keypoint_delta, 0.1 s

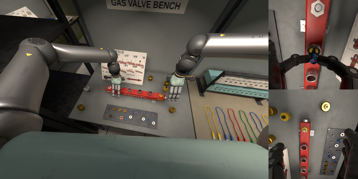R 241 514 334, 0 100 0, -3 0 -100, 126, tips 0 -75 145, 23 74 147, 0 74 147, -23 74 147. L -129 641 439, 1 100 0, 18 0 98, 10, tips 0 16 128, 23 -89 140, 0 -12 130, -23 -88 140. Base. Head 2 57. Camera 752, 0 84 54, 100 0 0

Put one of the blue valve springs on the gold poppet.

R500500500i500500500m500500500r500500500 L500508501497500490501500511t500498499i500495496m500503499r500500500 B500500500
